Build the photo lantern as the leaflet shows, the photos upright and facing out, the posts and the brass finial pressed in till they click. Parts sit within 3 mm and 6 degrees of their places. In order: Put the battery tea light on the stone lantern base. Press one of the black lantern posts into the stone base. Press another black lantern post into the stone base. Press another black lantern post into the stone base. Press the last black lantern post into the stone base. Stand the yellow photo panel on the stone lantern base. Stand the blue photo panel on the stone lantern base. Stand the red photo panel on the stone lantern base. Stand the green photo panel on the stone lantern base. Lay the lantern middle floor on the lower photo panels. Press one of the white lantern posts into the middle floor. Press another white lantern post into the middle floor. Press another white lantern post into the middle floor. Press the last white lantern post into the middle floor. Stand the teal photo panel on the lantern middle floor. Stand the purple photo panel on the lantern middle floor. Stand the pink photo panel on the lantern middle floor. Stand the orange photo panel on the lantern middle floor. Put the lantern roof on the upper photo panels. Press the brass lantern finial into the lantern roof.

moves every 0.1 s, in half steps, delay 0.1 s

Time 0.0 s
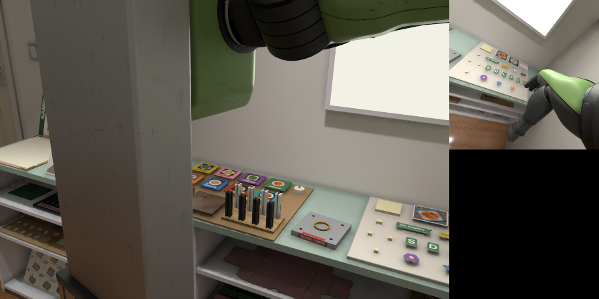C521 R636598421500600500567500574096t515488623i521606624m504606625r487607622e604491363

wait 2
Ri501500500r500489501
Ri502500500m501500500r500458494
Ri502500500m502500500r502437467
Rm502500500r503449447
Rr502477457
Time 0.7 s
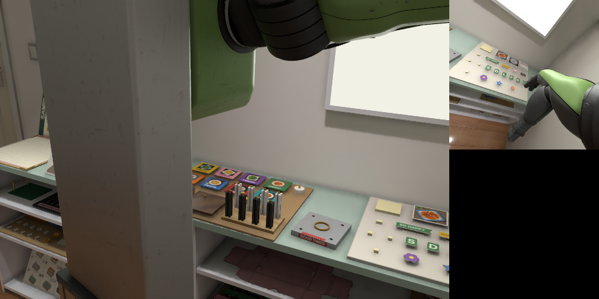C521 R636598421500600500567500574096t515488623i523605624m505606625r488550603e604491363

Rr501496479
Rr500499493
Rt500501500i501498501m500499500r500500495
R498504490502502498500t500509501i500488501m500491500
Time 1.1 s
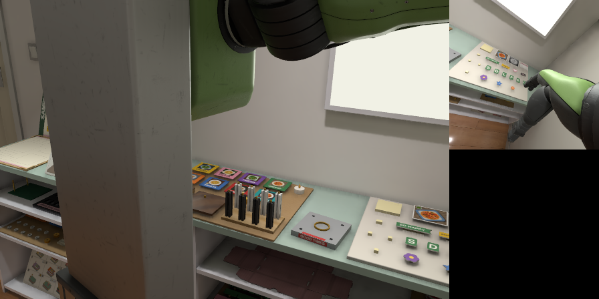C521 R636598421500600500567500574096t515488623i523606624m506606625r490539569e604491363

R495510472507506495500t500511501i500486501m500488500r500501498
R491518455513512491500t500515501i500488500m500488500
R491530443516518487500t500512500i500490499m500488500
R491538443515526485500t500513500i500490500m500488500
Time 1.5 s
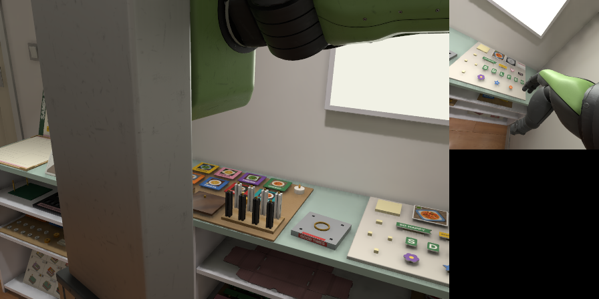C521 R635601415505600506572492569075t515502624i523590625m506593625r490540566e596504345

R495546454515532485500t500507500i500495500m500490500
R502554467512538486500t500505500i500496500m500495500
R510564478508542488500t500505500i500497500
R519576490505546493500t501515499i500492500m500495499r500500498
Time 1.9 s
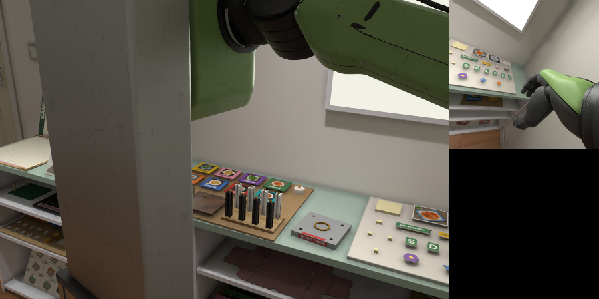C521 R636611405518597513585478548056t515511624i523582625m506582625r490540566e574536330

R530586507500548500500t500504500i500498500m500497500r501500500
R541596523495546507500t500496500i500502500m501500500r500500501
R554602537491540516500m500502500
R559598544490532520500
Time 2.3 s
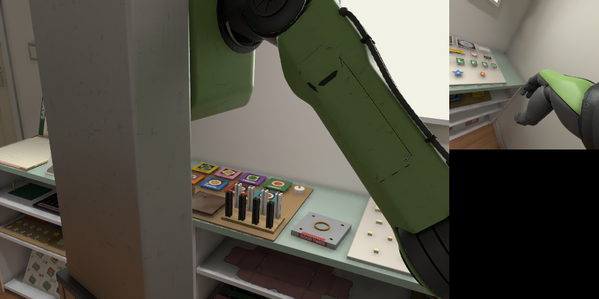C521 R642631407519598506596480518050t515515624i523580625m506580625r490540566e561570351

R557586542492522520500
R547568534495514517500
R532546520496508513500
R520524508497506507500
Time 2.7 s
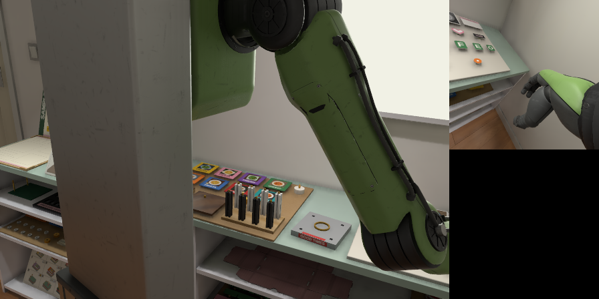C521 R652648416505600499600495504054t515512624i523581625m506581625r490540566e568577377

R510508500
hold
hold
R502498498500500500500
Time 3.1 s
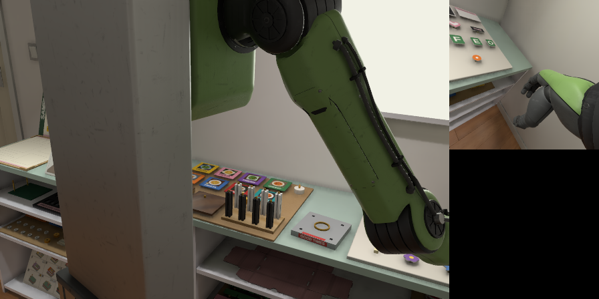C521 R654650417503600498600497502054t515512624i523581625m506581625r490540566e569576380

B500500504
B500500516
B500500535
R499500504 B500500552
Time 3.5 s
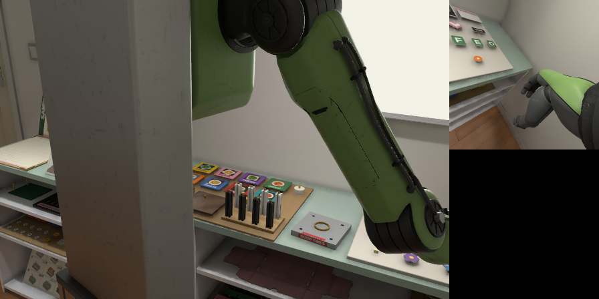C521 R654650421503600498600497505054t515512624i523581625m506581625r490540566e570576384

R499500506 B500500561
B500500561
B500500554
R500498498 B500500541
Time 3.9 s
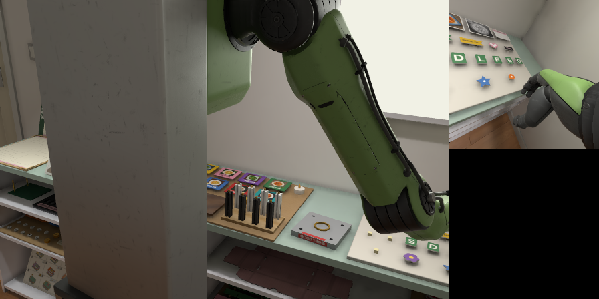C521 R648650452503600498597498523054t515512624i523581625m506581625r490540566e573576400

B500500522
R500500498 B505500506
R500500496 B518500499
B533500498
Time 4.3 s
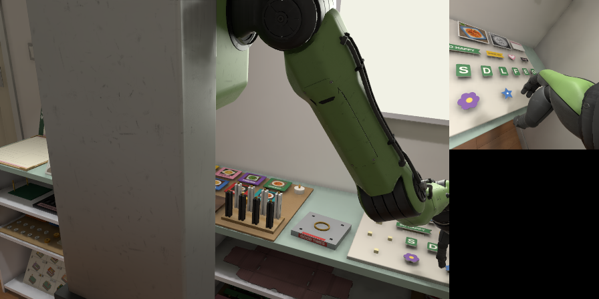C521 R646650462503600499596497528054t515512624i523581625m506581625r490540566e575576406

B545500499
B551500500
B550500500
B541500500
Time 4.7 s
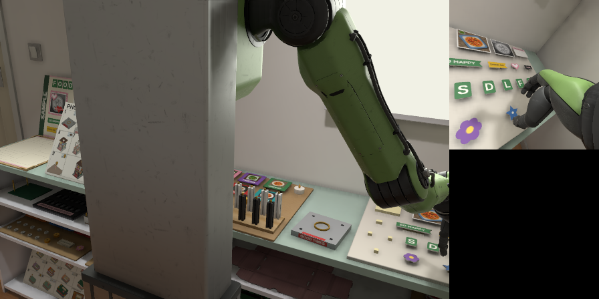C521 R655650479503600498596497528054t515512624i523581625m506581625r490540566e584576424

B526500500
B511500501
R496496494 B501500507
B499500518
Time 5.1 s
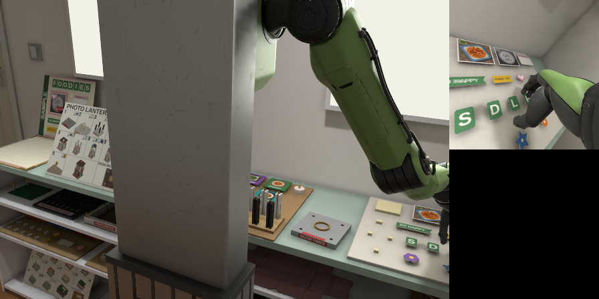C521 R660651488503600498596498528054t515512624i523581625m506581625r490540566e587576431

B499500531
R501502506 B500500542
B500500552
R497498504 B500500560
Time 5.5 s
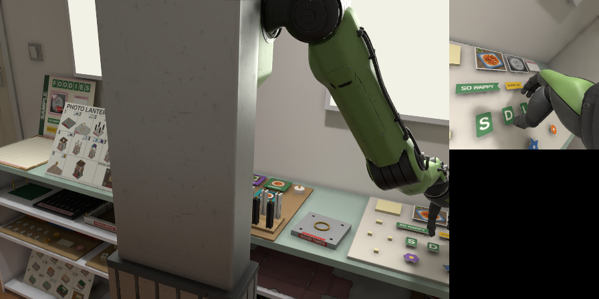C521 R653651504503600499593497538054t515512624i523581625m506581625r490540566e587576441

B500500567
R498498500 B500500572
B500500576
B500500579
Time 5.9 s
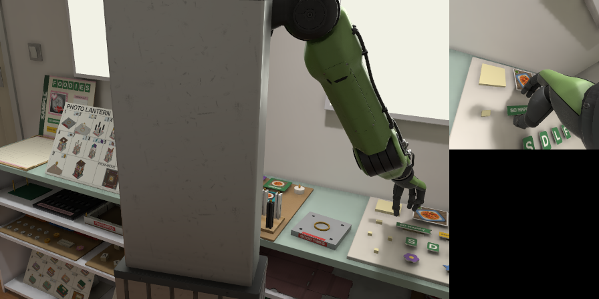C521 R636650534503600500583497556054t515512624i523581625m506581625r490540566e583576460

R499500502 B500500580
B500500579
B500500576
B500500571
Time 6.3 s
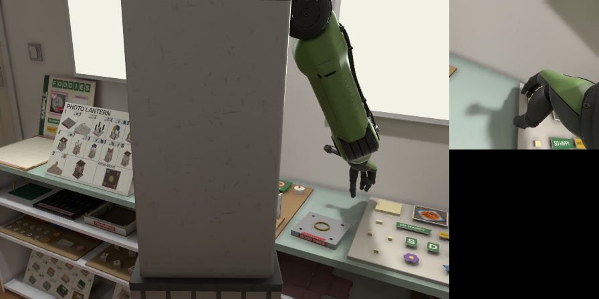C521 R609650564503600500568498574054t515512624i523581625m506581625r490540566e575576480

B500500565
B500500557
B500500549
R501498499 B500500538
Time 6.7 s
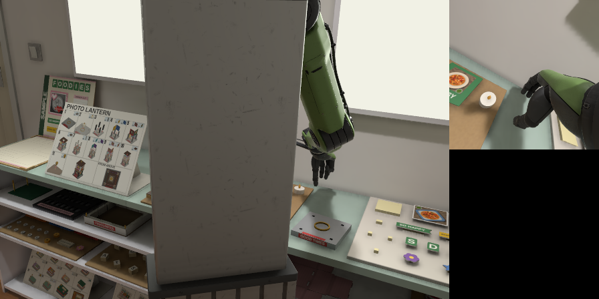C521 R583650583503600501553498585054t515512624i523581625m506581625r490540566e566576493

B500500527
R503500497 B500500515
hold
hold
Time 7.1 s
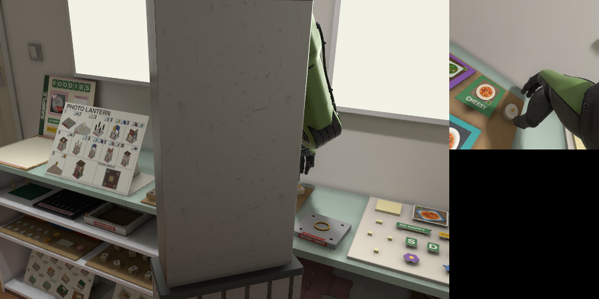C521 R572650589503600501547497588054t515512624i523581625m506581625r490540566e563576497

hold
hold
hold
R500518500
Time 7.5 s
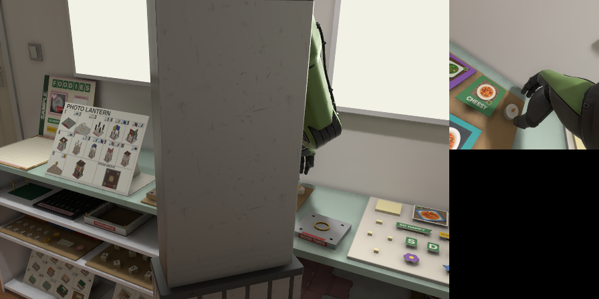C521 R573650589503600501547497588054t515512624i523581625m506581625r490540566e563576497

R503536500500498503500
R501548502498498504500
R501548502
R501536502
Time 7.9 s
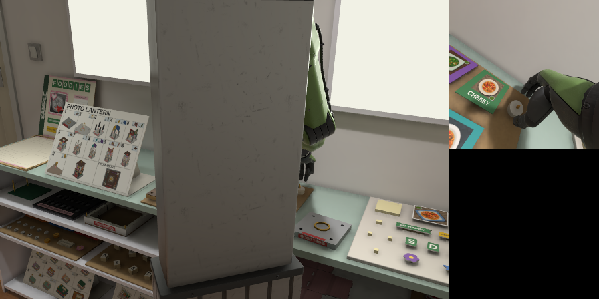C521 R573659589501600500546499589054t515512624i523581625m506581625r490540566e558576502

R502524499500500503500
R502516499
R502512499
R500506500
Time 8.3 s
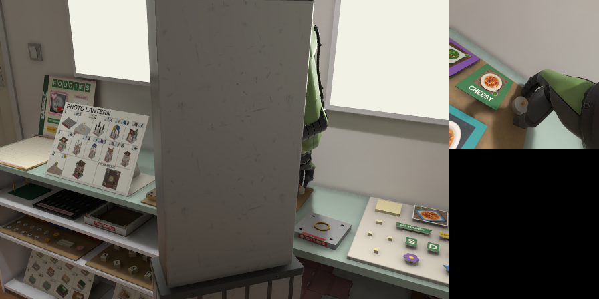C521 R573664589500600500546500589054t515512624i523581625m506581625r490540566e556575506

hold
hold
Rt500505500i500496500m500496500
Rt500506500i500495500
Rt500506500i500495500m500496500
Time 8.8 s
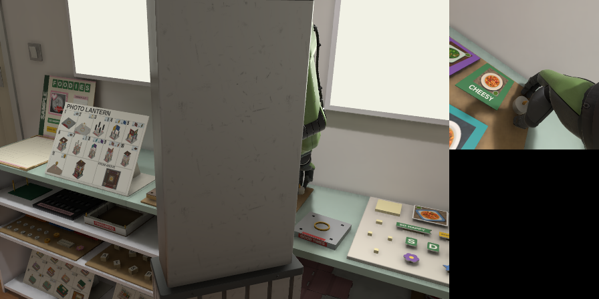C521 R573664589500600500546500589050t515514624i523579625m506579625r490540566e555575506

Rt500504500i500495500m500496500
Rt500504500i500495500m500496500
Rt500504500i500495500m500496500
Rt500504500i500495500m500496500
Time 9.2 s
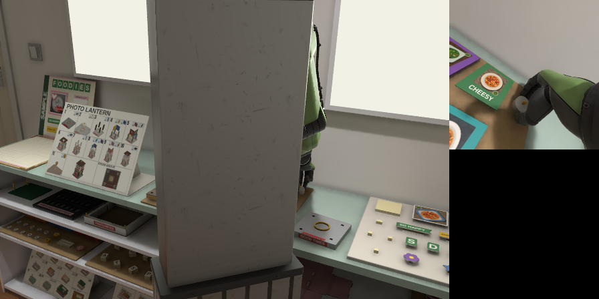C521 R573664589500600500546500589039t515520624i523573625m506574625r490540566e555575506

Rt500504500i500495500m500496500
Rt500499500i500499500m500496500
Rm500496501
Ri500501500m500496501
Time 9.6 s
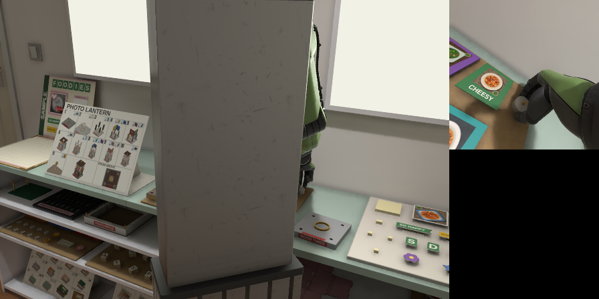C521 R573664589500600500546500589034t515521625i524570626m506570625r490540566e555575506

Rm500495500
Rt500505499i500497499m500499499r500500499
Rt500507499r500500497
hold
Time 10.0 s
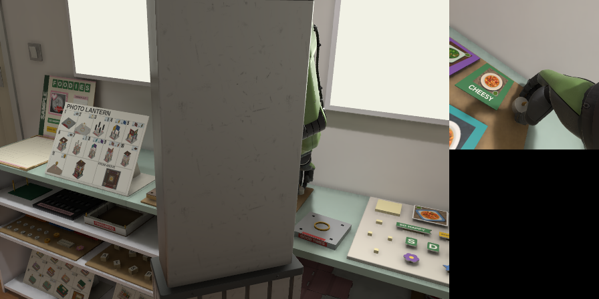C521 R573664589500600500546500589033t515520624i524569625m506568626r490540566e555575506

Ri500498500m500498499r500500497
Rr500501497
Ri500497500m500497499
Rr500501498
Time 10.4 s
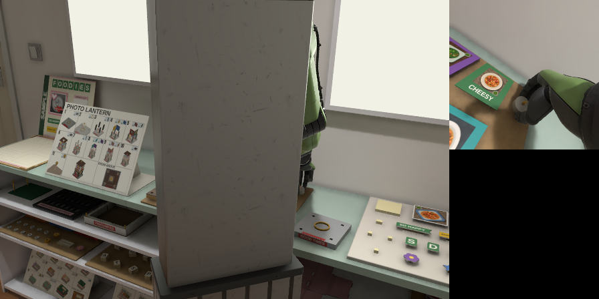C521 R573664589500600500546500589032t515522624i524570625m506568625r490541561e555575506

R500498500
R500492500r500500499
R500486500
R500478500500500497500
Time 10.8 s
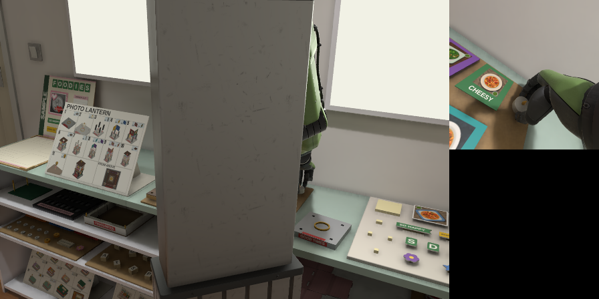C521 R573663589500600500546500589032t515522624i524569626m506568625r490541560e556575504

R502470499
R508460485502500496500
R516448473506500495500
R524438457508500494500i499497499
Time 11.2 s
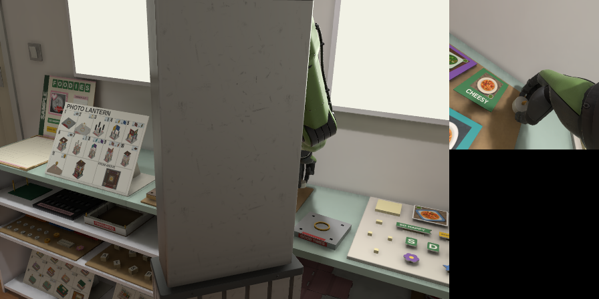C521 R575654586503600502546497589032t515522624i524569626m506568625r490541560e564577495

R529430447506500492500t501506499i499496499r500500499
R531426437505500490500t501507499m500496499r500501499
R530424436505498490500t501508499r500501498
R523436444504498492500
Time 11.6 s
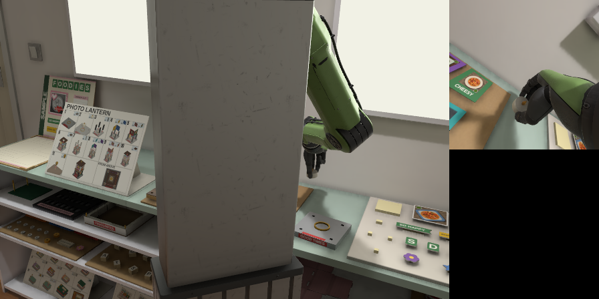C521 R582638574510599507545489589032t515522624i524569625m506568625r490542559e582571479

R515454459502498493500
R506476479
R502494493
Rt500505499m500498499
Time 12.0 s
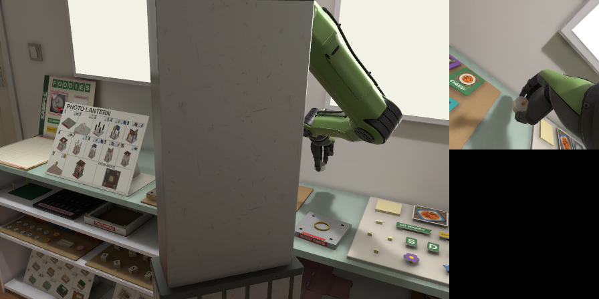C521 R584632568513599508544487589031t515522624i524569625m506568625r490542558e589565474

Rr500500501
B500500501
B500500506
B500500516
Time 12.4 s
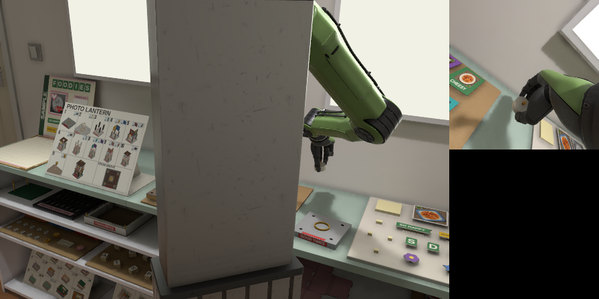C521 R584632568513599508544487589032t515521624i524569625m506568625r490542559e589565475

B500500529
R497500503 B500500541
B500500551
R497498502 B500500559
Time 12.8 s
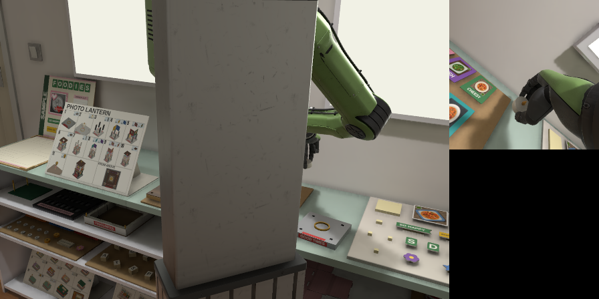C521 R568632578512599509533487593032t515521624i524569625m506568625r490542559e584565485

B500500566
B500500572
R497500499 B500500577
B500500579
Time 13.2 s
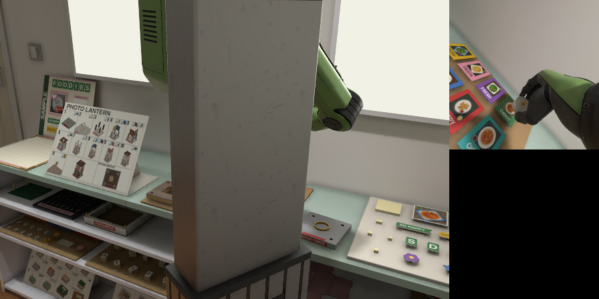C521 R536632590510599512513487598032t515521624i524569625m506568625r490542559e571566502

B500500579
R500498500500498500500 B500500578
B500500575
B500500570
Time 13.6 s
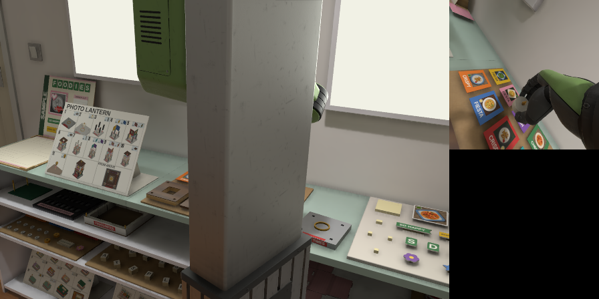C521 R499632595507599514489487599032t515521624i524569625m506568625r490542559e553566518

B500500563
B500500555
R502500500 B500500545
B500500534
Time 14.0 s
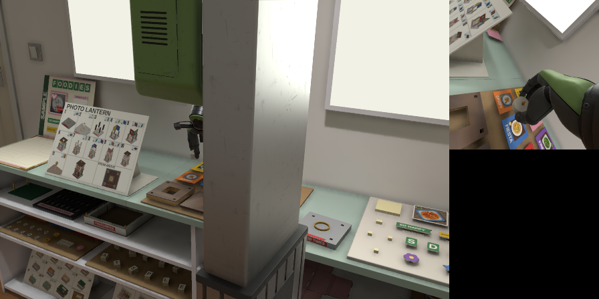C521 R472632593505599515473487595032t515521624i524569625m506568625r490542559e539566526

B500500523
R502500500 B500500511
R504500500500502500500 B497500503
B488500500
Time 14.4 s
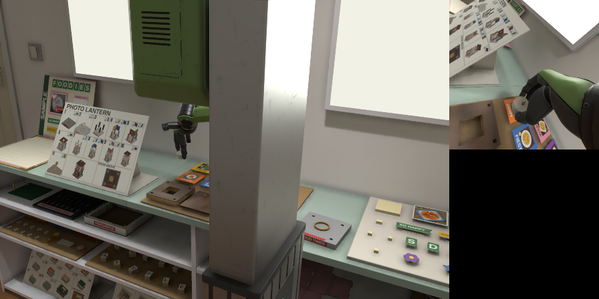C521 R466632592504599515469487594032t515521624i524569625m506568625r490542559e535565528

B477500499
B467500499
B458500500
B449500500
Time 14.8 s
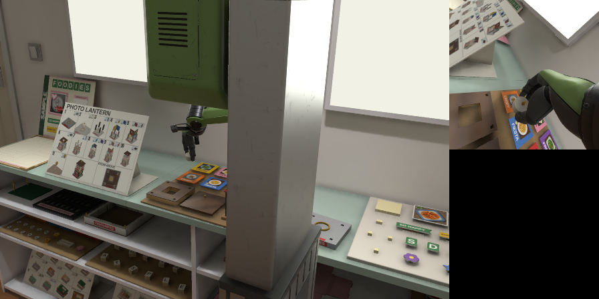C521 R478632586504599515470487594032t515521624i524569625m506568625r490542559e547565522

B443500500
R502498498 B438500500
B434500501
B431500501
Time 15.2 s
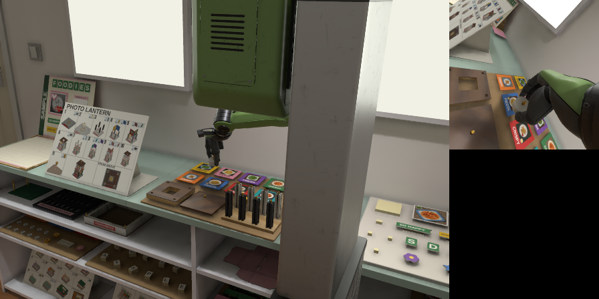C521 R501632574504599515470487594032t515521624i524569625m506568625r490542559e570565510

B431500501
B434500500
B438500500
B442500500
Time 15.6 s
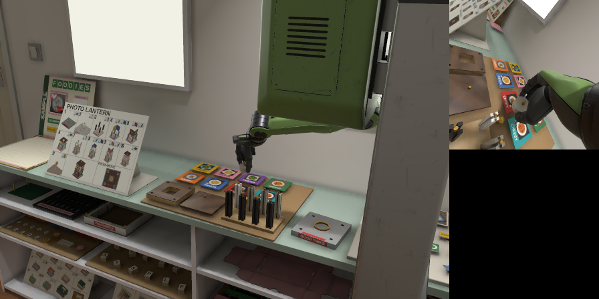C521 R526632561504599515470487594032t515521624i524569625m506568625r490542559e595565497

B449500500
B457500500
B467500500
B477500500
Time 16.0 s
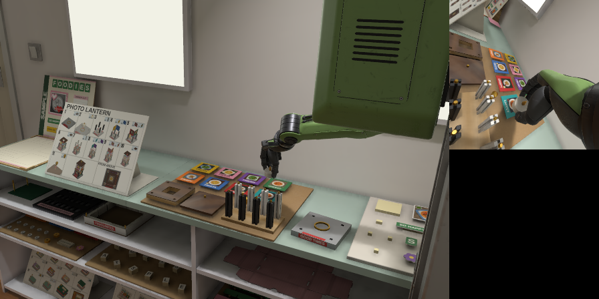C521 R544631552504599515470487594032t515521624i524569625m506568625r490542559e612565488

B487500500
B496500495
B500500482
B501500468
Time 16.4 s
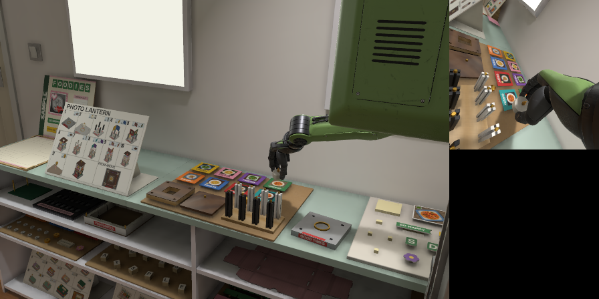C521 R549632551504599515471487595032t515521624i524569625m506568625r490542559e617565486

B500500462
R506500498 B500500471
R502500498
R496498500
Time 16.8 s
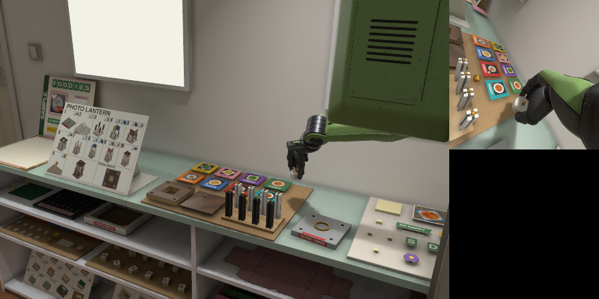C521 R563632553505599514479487597032t515521624i524569625m506568625r490542559e624565482

hold
hold
Rm500499500r500499501
hold
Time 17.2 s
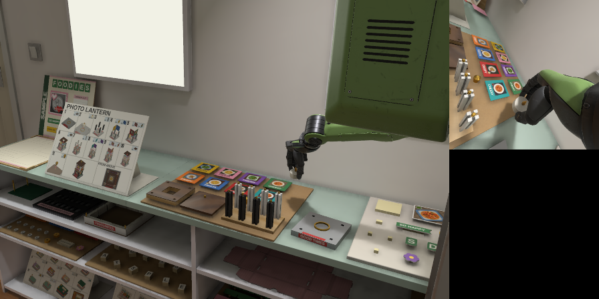C521 R561632553505599514479487597032t515521624i524569625m506568625r490542559e624565483

hold
hold
R512512482498494500500
R525526459496486500500
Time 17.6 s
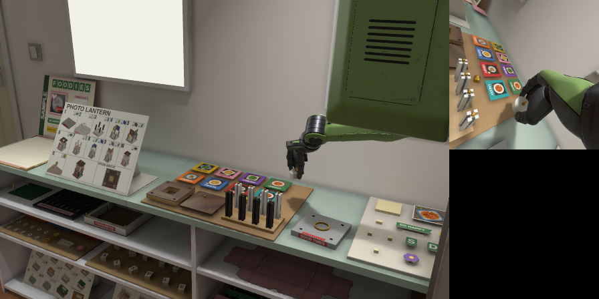C521 R562633552505599514477488597032t515521624i524569625m506568625r490541560e625565482

R540538435492480500500
R550548421490478502500
R554556413486478504500
R552558411486480504500
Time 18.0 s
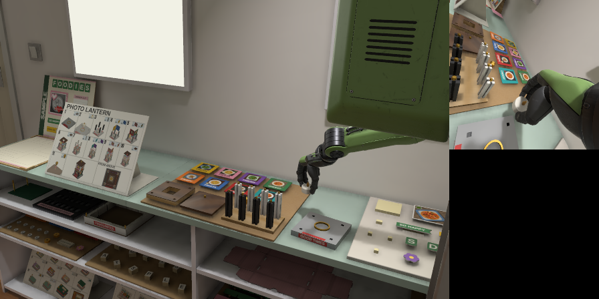C521 R572642536502600508463494593032t515521624i524569625m506568625r490541560e636560476

R544556425486484504500
R535552443490490502500
R519548467
R506542486498498500500
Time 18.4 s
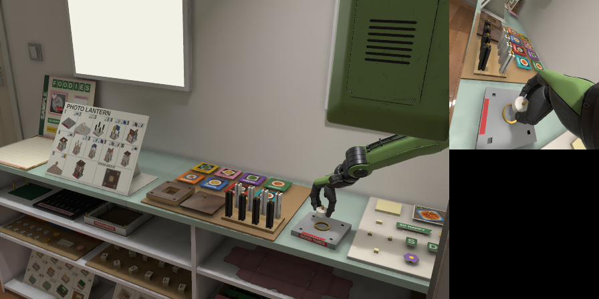C521 R579654524500600501455500590032t515521624i524569625m506568625r490541560e639562468

R500526496
hold
hold
hold
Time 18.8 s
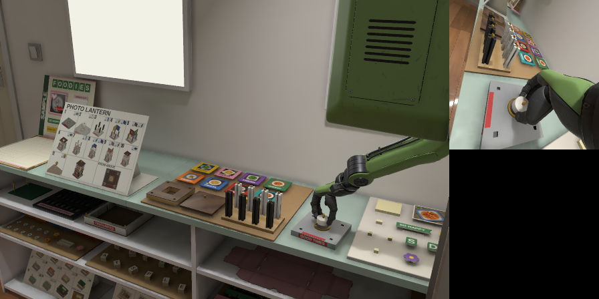C521 R579657524500600500455500589032t515521624i524569625m506568625r490541560e638564467

hold
R498502502500504502500
R498504502498506504500
R498508502
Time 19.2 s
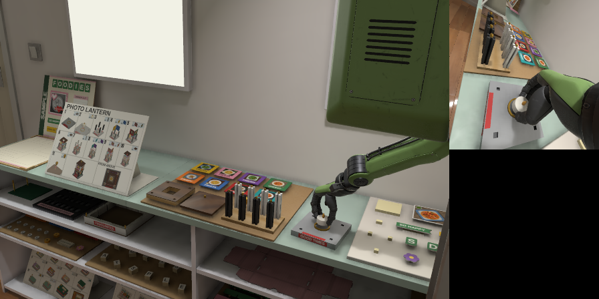C521 R579657524499600500457500590032t515521624i524569625m506568625r490541560e637564467

R500510500
R500510500
R500508500
R500508500
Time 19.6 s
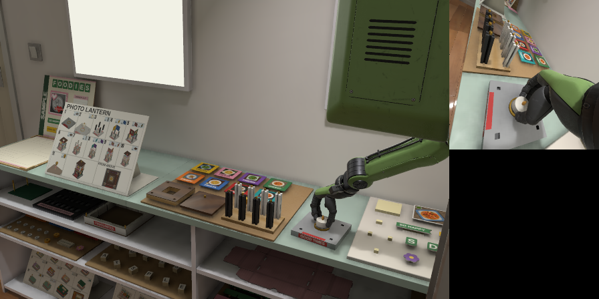C521 R579660524498600500457499590032t515521624i524569625m506568625r490541560e636566466

R500508500
hold
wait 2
R500500500t501503500i500498500m500499500
Rt500501500i500499500m500499500
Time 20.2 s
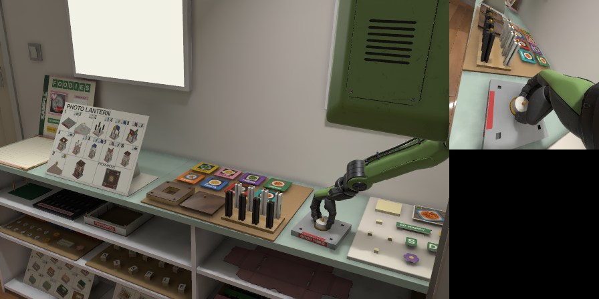C521 R579661524498600500457500590032t515521624i524569625m506568625r490541560e635567465

Rt500498500i500501500m500502500
Rt500497500i500503500m500503500
Rt500496500i500504500m500505500
Rt500493500i500509500m500510500r500500502
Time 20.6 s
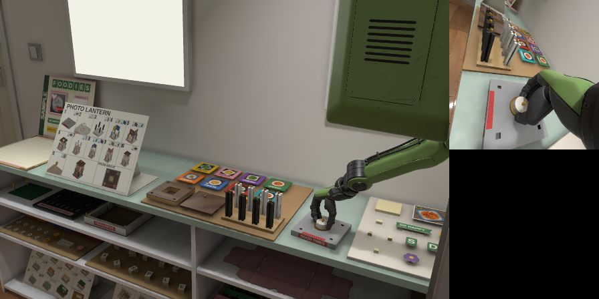C521 R579661524498600500457499590037t515519624i524571626m506570625r490541560e635567465

Rt500496500r500499504
Rr500499505
hold
Rr500500502
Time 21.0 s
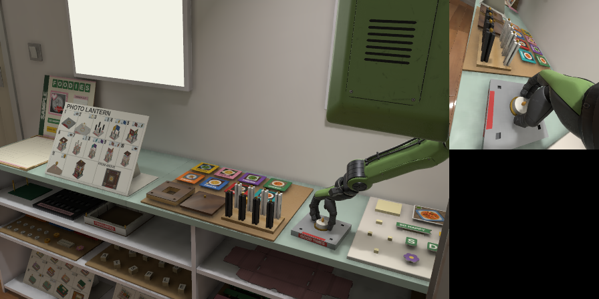C521 R579661524498600500457499590050t515514624i524579626m506579625r490540564e635567465

R500492500r500500501
R500478500r500500501
R500466500
R500464500
